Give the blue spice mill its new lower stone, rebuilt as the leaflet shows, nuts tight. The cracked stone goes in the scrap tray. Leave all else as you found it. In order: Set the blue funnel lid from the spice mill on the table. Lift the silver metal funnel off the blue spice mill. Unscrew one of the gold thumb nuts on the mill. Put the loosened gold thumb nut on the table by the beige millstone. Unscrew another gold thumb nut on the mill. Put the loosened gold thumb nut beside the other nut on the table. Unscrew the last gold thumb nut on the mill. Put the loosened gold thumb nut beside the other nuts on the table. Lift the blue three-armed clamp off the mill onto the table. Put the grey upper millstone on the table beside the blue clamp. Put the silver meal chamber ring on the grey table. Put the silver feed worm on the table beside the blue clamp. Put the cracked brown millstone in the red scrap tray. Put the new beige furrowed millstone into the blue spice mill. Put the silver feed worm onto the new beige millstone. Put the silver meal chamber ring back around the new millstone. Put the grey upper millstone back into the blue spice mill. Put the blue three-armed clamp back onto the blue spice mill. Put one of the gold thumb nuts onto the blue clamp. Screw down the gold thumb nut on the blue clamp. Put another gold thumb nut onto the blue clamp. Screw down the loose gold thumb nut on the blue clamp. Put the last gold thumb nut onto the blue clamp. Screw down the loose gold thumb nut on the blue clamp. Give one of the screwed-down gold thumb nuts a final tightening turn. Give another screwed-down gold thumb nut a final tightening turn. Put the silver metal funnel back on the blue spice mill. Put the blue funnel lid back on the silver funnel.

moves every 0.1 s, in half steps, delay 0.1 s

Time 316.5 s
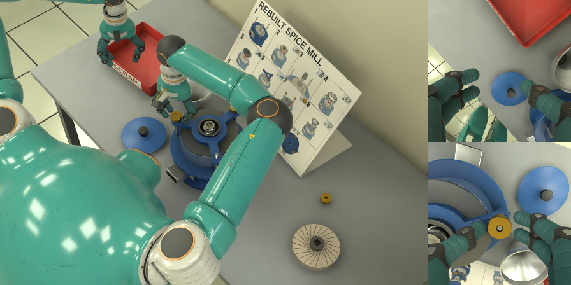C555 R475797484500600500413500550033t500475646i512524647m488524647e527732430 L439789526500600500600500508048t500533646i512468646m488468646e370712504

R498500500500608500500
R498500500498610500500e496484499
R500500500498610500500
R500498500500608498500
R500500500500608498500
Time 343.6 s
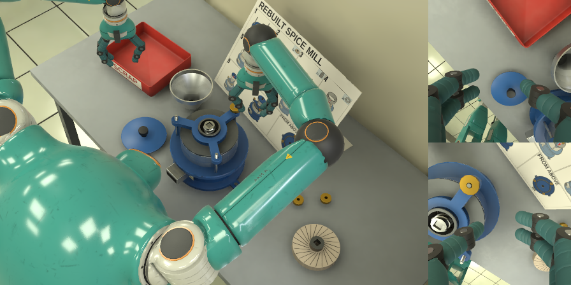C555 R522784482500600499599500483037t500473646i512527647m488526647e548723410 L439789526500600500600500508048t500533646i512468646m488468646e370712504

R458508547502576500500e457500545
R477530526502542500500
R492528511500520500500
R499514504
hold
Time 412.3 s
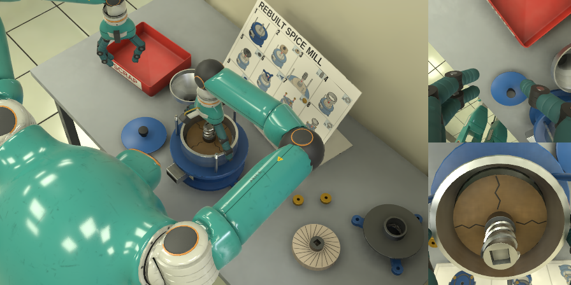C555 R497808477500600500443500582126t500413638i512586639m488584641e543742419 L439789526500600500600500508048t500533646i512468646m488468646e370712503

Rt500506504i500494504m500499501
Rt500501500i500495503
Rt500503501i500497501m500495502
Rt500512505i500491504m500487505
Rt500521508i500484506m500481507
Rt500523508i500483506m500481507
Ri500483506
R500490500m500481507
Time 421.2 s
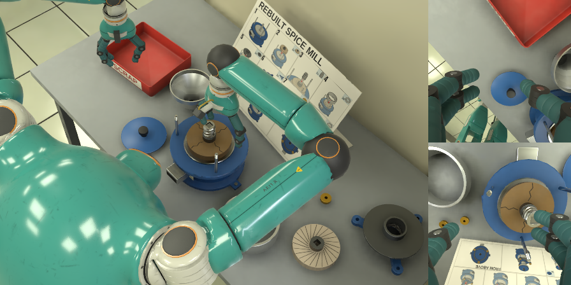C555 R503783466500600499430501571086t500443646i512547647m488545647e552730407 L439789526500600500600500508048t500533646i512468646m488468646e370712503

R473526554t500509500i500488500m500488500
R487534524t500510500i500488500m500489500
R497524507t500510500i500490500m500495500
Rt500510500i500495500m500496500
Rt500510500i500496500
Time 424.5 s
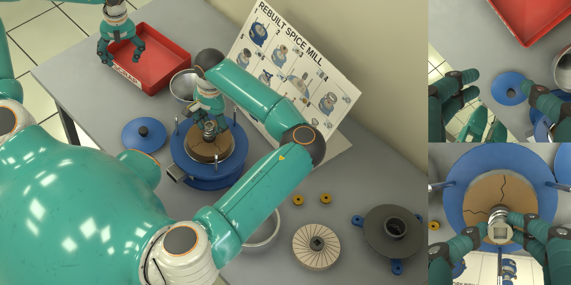C555 R497800477500600500430500571019t500481645i512517646m488517647e544739418 L439789526500600500600500508048t500533646i512468646m488468646e370712504

R500492500i500492497m500491497
R500480500t500511496
R500464500
R500450500
R502444500t500513495i500491497m500489496
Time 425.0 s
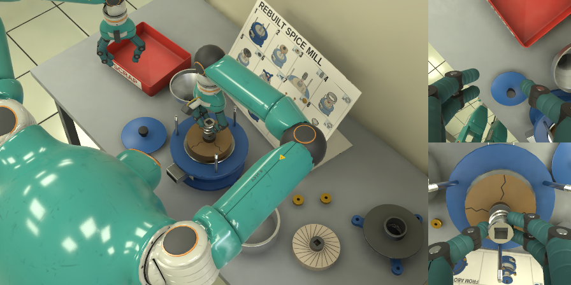C555 R497796477500600500430500571018t500481645i512516646m488517647e544737418 L439789526500600500600500508048t500533646i512468646m488468646e370712504

R504442499500502500500t500514494i500489496m500488495e499464494
R530450492500512500500t500515494m500487495e514466478
R561462481500524500500
R582484475500530500500
R591500473500532500500
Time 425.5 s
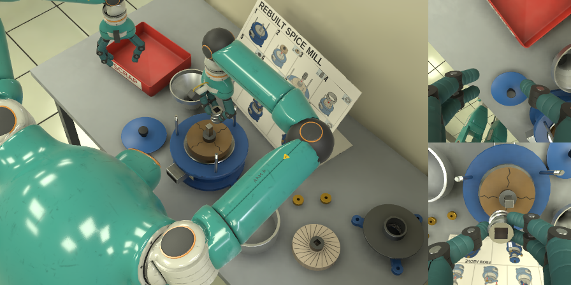C555 R501783476500600500435500576018t500482645i512516646m488517646e547729413 L439789526500600500600500508048t500533646i512468646m488468646e370712504

R595510472500534500500
R593512471500536500500
R593514471500536500500e531502445
R593518471498534500500e527502446
R593524473498534498500e524508452
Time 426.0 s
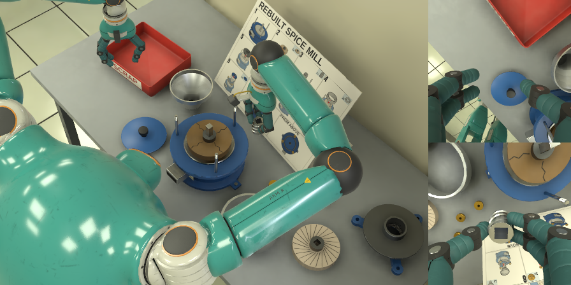C555 R527784468500600500462499593018t500482645i512516646m488517646e558730397 L439789526500600500600500508048t500533646i512468646m488468646e370712503

R593534473500534498500e523514454
R588538474500534500500
R587542474500532500500
R585550474500532498500
R582554475500532498500
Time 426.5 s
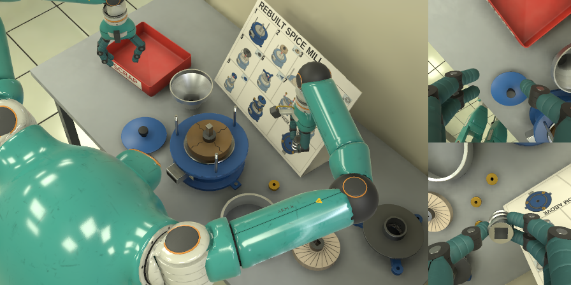C555 R555794460500600500497500600018t500482645i512516646m488517646e564735385 L439789526500600500600500508048t500533646i512468646m488468646e370712504

R580554475500530500500
R580554477500530500500
R580554477500530498500e502520488
R580554477500530498500e502520492
R571558479500528500500e500528498
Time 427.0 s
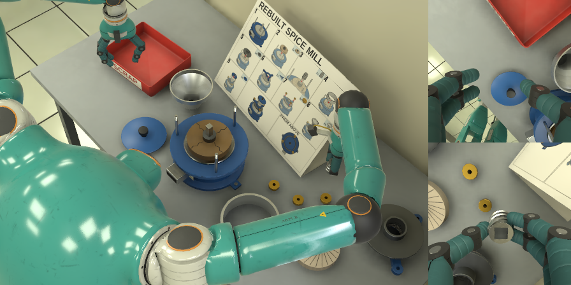C555 R575808454500600500524500597018t500482645i512516646m488517646e566742380 L439789526500600500600500508048t500533646i512468646m488468646e370712503

R561570481500522500500e499536506
R539562489500514498500
R515552495
R500534500
hold
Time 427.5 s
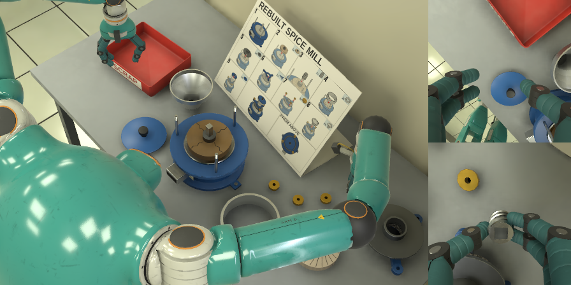C555 R591826449500600500543500590018t500482645i512516646m488517646e565750381 L439789526500600500600500508048t500533646i512468646m488468646e370712503

hold
hold
hold
R500502500
R500506500
R500510500
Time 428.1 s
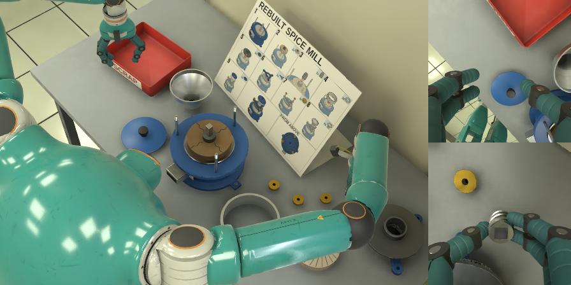C555 R591828449500600500543500590018t500482645i512516646m488517646e565751381 L439789526500600500600500508048t500533646i512468646m488468646e370712504

R500510500
R500510500
R500510500
R500508500
R500506500
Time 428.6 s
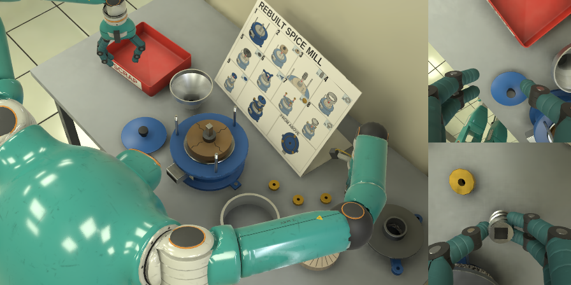C555 R591831449500600500543500590018t500482645i512516646m488517646e565753382 L439789526500600500600500508048t500533646i512468646m488468646e370712504

R500504500
R498504500
R498506500
R500498500
hold
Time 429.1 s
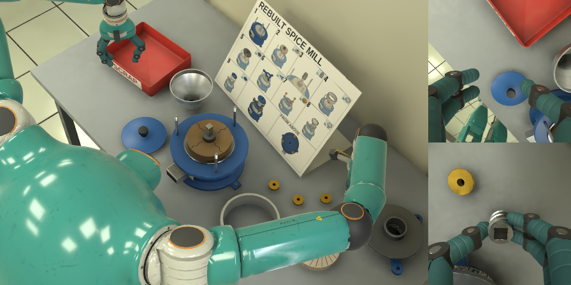C555 R591832449501600500543500590018t500482645i512516646m488517646e564753382 L439789526500600500600500508048t500533646i512468646m488468646e370712504

hold
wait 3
R500500500t500510496i500492497m500491497
Rt500503499i500498499m500497499
Rt500499500i500501500m500501500
Rt500498500i500502500m500502500
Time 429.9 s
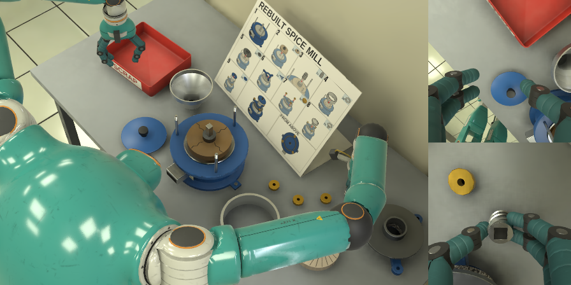C555 R591831449500600500543500590019t500481645i512516646m488517646e565753382 L439789526500600500600500508048t500533646i512468646m488468646e370712504

Rt500497500i500503500m500504500
Rt500496500i500505500m500505500
Rt500491500i500510500m500510500
Rt500493500m500508500
hold
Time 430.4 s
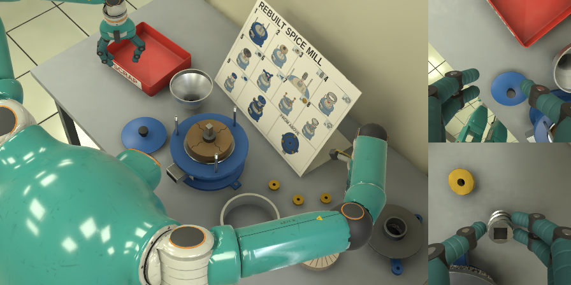C555 R591831449500600500543500590034t500474645i512524646m488525647e565753382 L439789526500600500600500508048t500533646i512468646m488468646e370712504

hold
R500496500 L505498497
R500476500 L524498480
R498452500 L544496462
R492430498 L563492447
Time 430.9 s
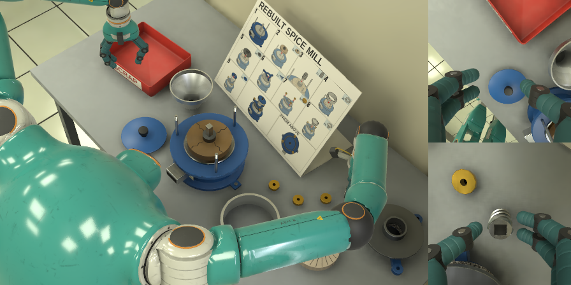C555 R591828449500600500543500590041t500471645i512528646m488528646e565752381 L442789523499600500600501508048t500533646i512468646m488468646e371712504

R482420497 L573492439
R459418492 L576494433e571482503
R435424487 L578492434e573482500
R423428485 L578490434e576484496
R419434484500500502500 L576494435e576488494
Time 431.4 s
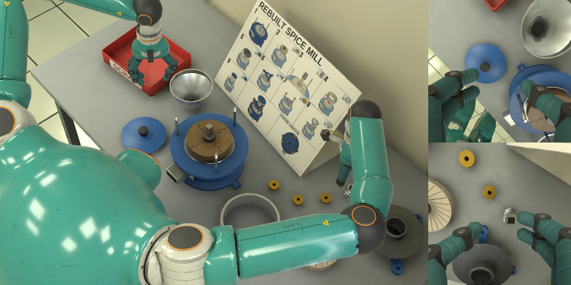C555 R580806447501600500543499590041t500471645i512528646m488528646e567741374 L463787505499600500600501508048t500533646i512468647m488468646e389708505

R416436484 L578494436e579490491
R416436484 L578492436e580492485
R415434486 L580490434500500498500e581492479
R423444487 L578492434e583494473
R443484489 L576498435e581500471
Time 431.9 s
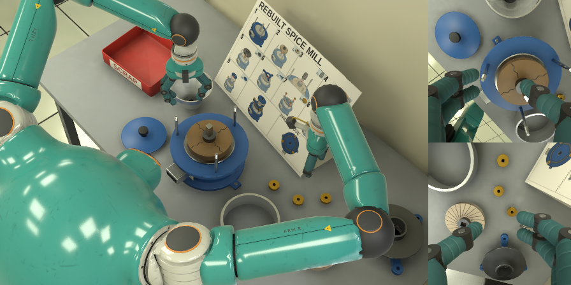C555 R559790443501600501543499590041t500471645i512528646m488528646e567731368 L483785489499600500600501508048t500533646i512468647m488468646e412705502

R467512494 L570504442e575502470
R486520497 L546524462
L522534482
L507520495
L500508500
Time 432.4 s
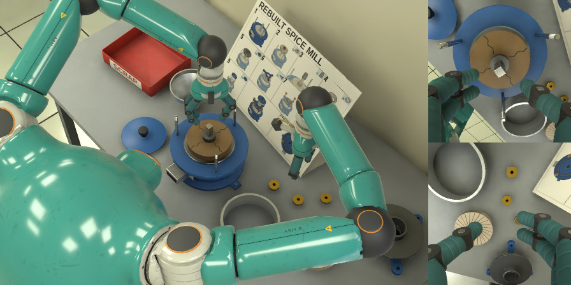C555 R551789441500600500543500590041t500471645i512528646m488528646e567731368 L498789476499600500600501508048t500533646i512468647m488468646e429707496

hold
hold
L500522500
L500544502
L500556502
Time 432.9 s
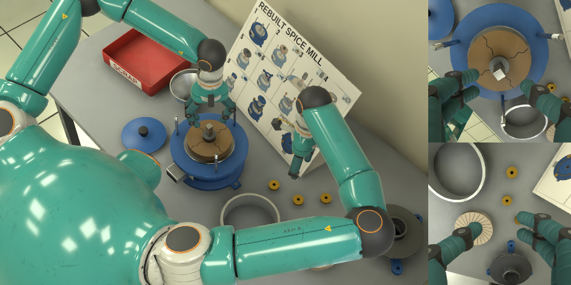C555 R550789441500600500543500590041t500471645i512528646m488528646e567731368 L498793476500600500600500508048t500533646i512468647m488468646e430709496

L500554500
L500548500
L500538500
L500530500
L500524500
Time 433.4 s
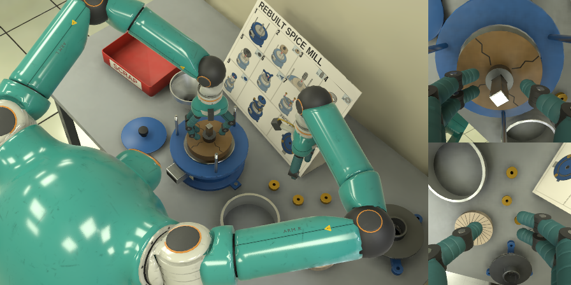C555 R550789441500600500543500590041t500471645i512528646m488528646e567731368 L498806476500600500600500508048t500533646i512468647m488468646e433716498

L500512500
hold
L500500500
hold
Lt500496500i500504500m500504500
Lt500495500i500505500
Lt500495500m500504500
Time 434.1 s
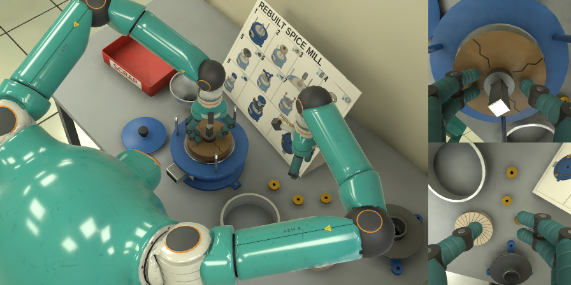C555 R550789441500600500543500590041t500471645i512528646m488528646e567731368 L498809476500600500600500508045t500532646i512469647m488469646e433718498

Lt500495500i500505500m500504500
Lt500495500i500505500m500504500
Lt500495500i500505500m500504500
Lt500495500i500505500m500504500
Lt500500499i500505500m500504500
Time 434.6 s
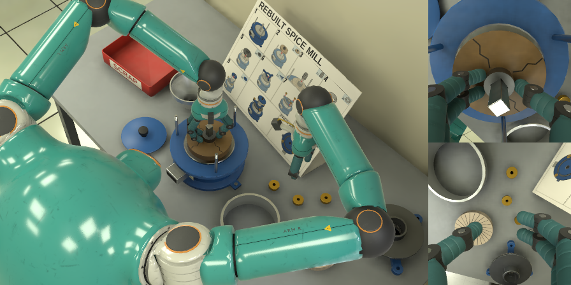C555 R550789441500600500543500590041t500471645i512528646m488528646e567731368 L498808476500600500600500508033t500525646i512476647m488475646e433718498

Li500499500m500504501
Lt500501500m500504501
Li500499500m500504500
Lt500496499i500505499m500504499
Lt500484494i500514496m500512495
Lt500482493i500515495m500514495
L500498500t500480493i500516495m500516494
L500486500t500480492i500516494m500516494
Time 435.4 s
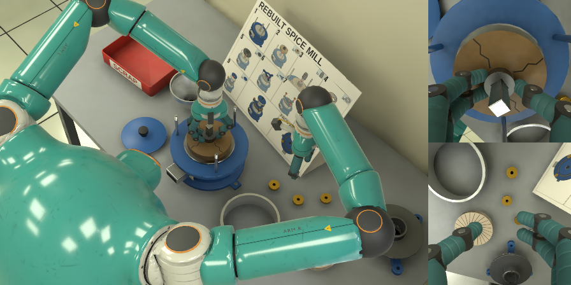C555 R550789441500600500543500590041t500471645i512528646m488528646e567731368 L498809476500600500600500508027t500524645i512479646m488480646e433718498

L500474500t500478492i500517494m500517494
L502454500t500475490i500520493m500520493
L500438500t500473488i500522491m500522491
L500434500t500471486i500524490m500524490
L500436500e487466491
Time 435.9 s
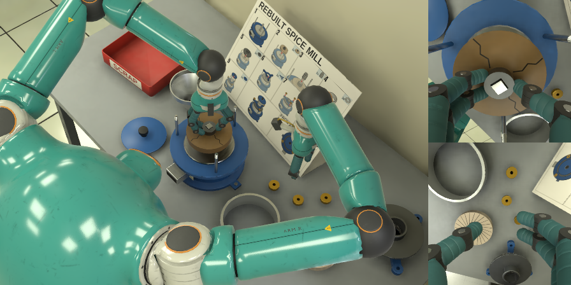C555 R551789441500600500543500590041t500471645i512528646m488528646e567731368 L497798476500600500600500508026t500523645i512479646m488480646e431714497

L500440500e487468491
L499438504e485472495
L487442526e471476503
L474450550e457482512
L462472572e445494522
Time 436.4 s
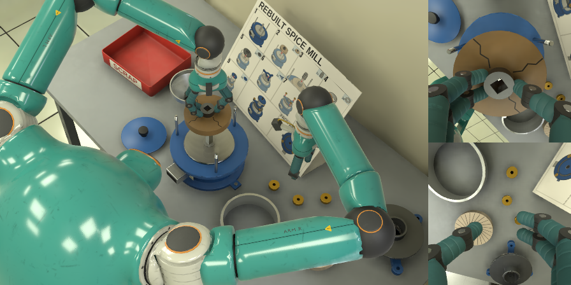C555 R551789441500600500543500590041t500471645i512528646m488528646e567731368 L496783480500600500600500508026t500523644i512479646m488480646e426706497

L453498587e441510529
L447508594e440514527
L450510592e444516524
L450512590e449518521
L450518592e456520518
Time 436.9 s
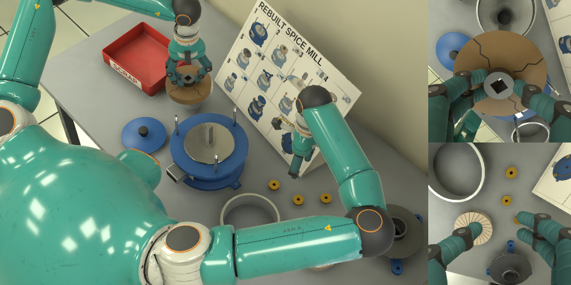C555 R550789442500600500543500590041t500471645i512528646m488528646e567731368 L482783504500600500600500508026t500523644i512479646m488480646e410708503

L452514591
L450522588
L450532588
L452534589
L453534585
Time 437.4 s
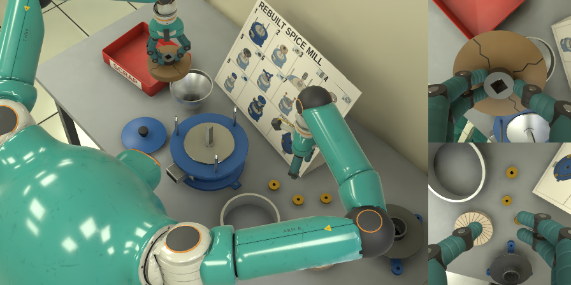C555 R550789442500600500543500590041t500471645i512528646m488528646e567731368 L469791530500600500600500508026t500523644i512479646m488480646e399715508

L453536583
L455538583
L455540585
L456542581500500502500e511536506
L459544574e517538505
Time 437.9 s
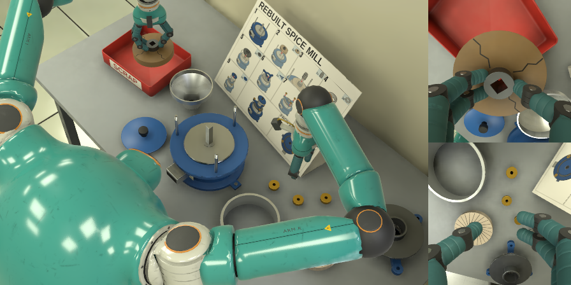C555 R550789442500600500543500590041t500471645i512528646m488528646e567731368 L457801551500600500600500508026t500523644i512479646m488480646e396725511

L472546550e513538505
L488542522e509530504
L499522506e504514501
L500504500e500502500
L500496498t500472487i500525489e498498500
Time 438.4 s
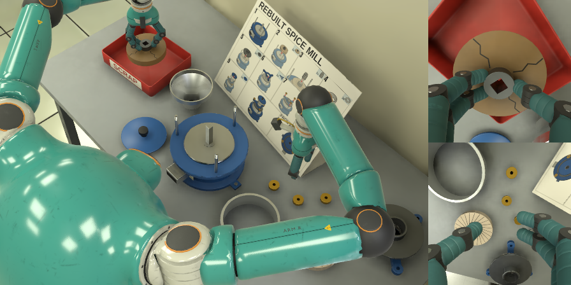C555 R550789442500600500543500590041t500471645i512528646m488528646e567731368 L450813563500600499600500508026t500523644i512479646m488480646e399734512

Le500498500
hold
hold
L500514500
L500534502
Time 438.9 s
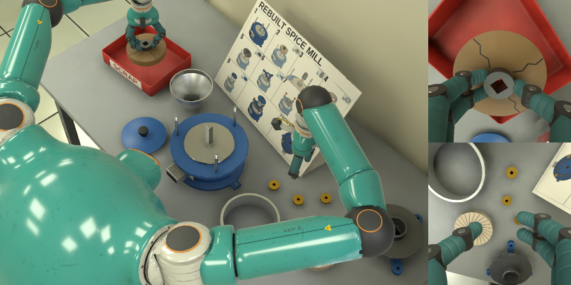C555 R550789442500600500543500590041t500471645i512528646m488528646e567731368 L451814563500600500600500508026t500523644i512479646m488480646e399734512

L498546502
L500542502
L500536498
L500526498
L500518500
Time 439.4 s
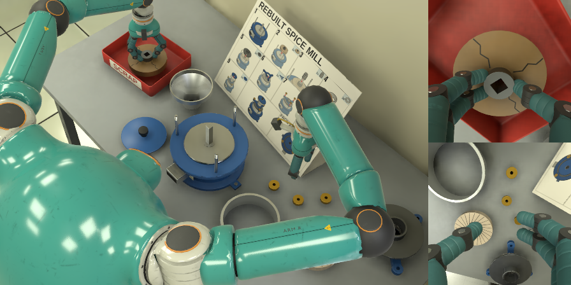C555 R550789442500600500543500590041t500471645i512528646m488528646e567731368 L450826563500600499600500508026t500523644i512479646m488480646e402741512

L500512500
L500508500
L500506500
hold
hold
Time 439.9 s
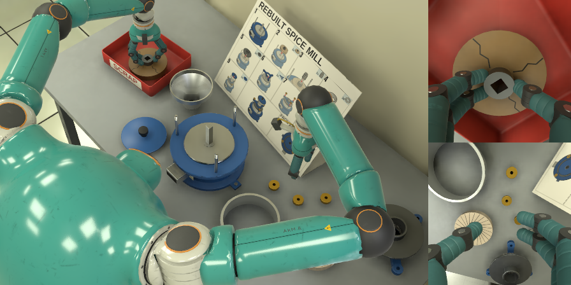C555 R550789442500600500543500590041t500471645i512528646m488528646e567731368 L450830563500600500600500508026t500523644i512479646m488481646e403744512

Rt500496500i500504500m500504500 L498502500t500478492i500519493m500518493
Lt500492498i500507498m500506498
Lt500501500i500499500m500499500
Lt500502500i500498500m500498500
Lt500503500i500497500m500497500
Lt500503500i500496500m500496500
Lt500509500i500490500m500487500
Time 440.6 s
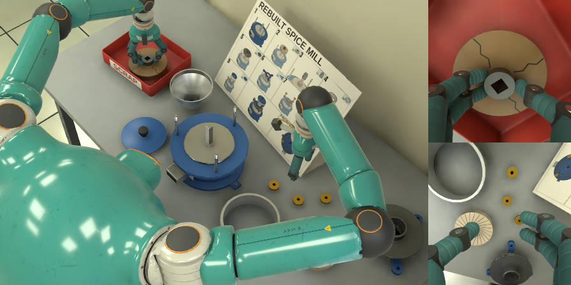C555 R550790441500600500543500590048t500467645i512532646m488532646e567731368 L450830563500600500600500508031t500526645i512477646m488479646e403745512

Lt500511500i500492500m500486500
Lt500511500i500492500m500486500
Lt500508500i500495500m500490500
R501500496500496500500 L500496500t500505501
R508514479500478500500 L500478500t500498500i500501500m500501500
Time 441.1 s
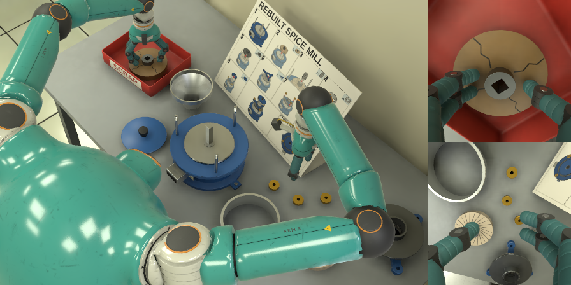C555 R550789441500600500543500590048t500467645i512532646m488532646e567731368 L450830563500600500600500508053t500537645i512468646m488465646e403745512

R518532459500454500500e502502456 L500456500t500484498i500511499m500512499
R528546438500434500500 L501432496t500472493i500520495m500522496
R533554425500420500500 L498418487t500500501i500499500m500501500
R534558421500416500500 L492416468t500508502m500496501
R535556423500414500500 L484422446i500488503e441428491
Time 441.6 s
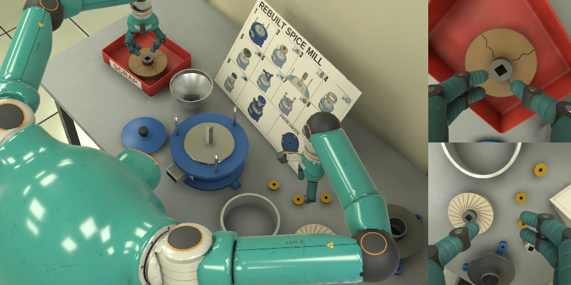C555 R556799429500600500496500600048t500467645i512532646m488532646e567732355 L450817562500600500600500508025t500520642i512480644m488476644e398736512

R532556427500416500500 L477430430500500498500t500505501
R529560432500424500500 L476434422
R519556455500450500500 L477438420
R510546480500476500500 L477440420
R505528493500490500500 L476440422
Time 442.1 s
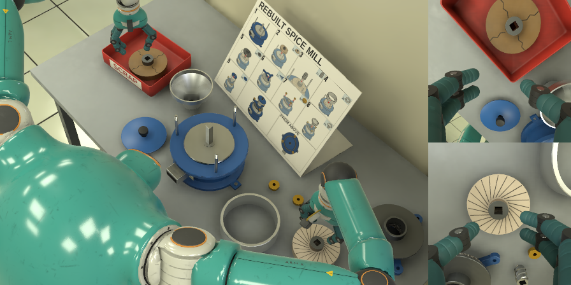C555 R564814411500600500435500576048t500467645i512532646m488532646e565734339 L445799545501600501600499508048t500534645i512468647m488468646e380719508

L478446424
L482480444
L488512465
L497518485
Le502494498
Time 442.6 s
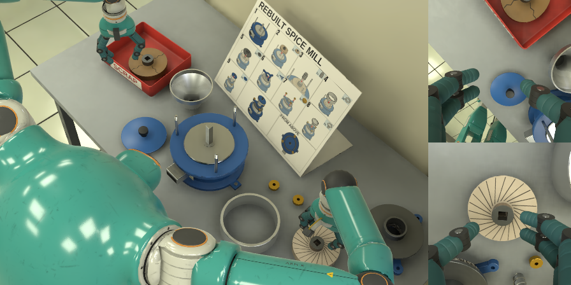C555 R565819409500600500430500571048t500467645i512532646m488532646e565735339 L439789526500600501600500507049t500534645i512468647m488468646e369714504

L500500500
hold
R500504500500502500500
R499520504500510500500
R497538506500514500500
